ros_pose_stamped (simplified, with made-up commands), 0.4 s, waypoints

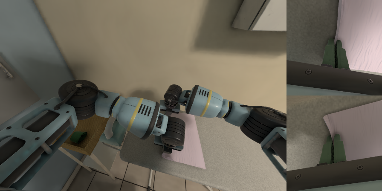R 558 -137 896, 18 -4 -98, -21 -98 0, 2. L 364 -99 896, 18 -4 -98, -22 -97 -1, 2. Base. Head 2 40. Camera 161 3 1392, 76 2 -65, 3 -100 0
right_pose: {position: {x: 0.5581, y: -0.1374, z: 0.8964}, orientation: {x: 0.990, y: -0.106, z: 0.091, w: 0.008}}
right_gripper: {position: 0.0023}
left_pose: {position: {x: 0.3639, y: -0.0985, z: 0.8963}, orientation: {x: 0.990, y: -0.113, z: 0.090, w: 0.008}}
left_gripper: {position: 0.0023}
base: {forward: 0.0000, left: 0.0000, turn_left: 0.000}
head: {pan: 0.031, tilt: 0.701}

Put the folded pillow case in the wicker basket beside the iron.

right_pose: {position: {x: 0.5564, y: -0.1454, z: 0.9280}, orientation: {x: 0.990, y: -0.106, z: 0.091, w: 0.007}}
right_gripper: {position: 0.0000}
left_pose: {position: {x: 0.3616, y: -0.1060, z: 0.9273}, orientation: {x: 0.989, y: -0.112, z: 0.091, w: 0.008}}
left_gripper: {position: 0.0016}
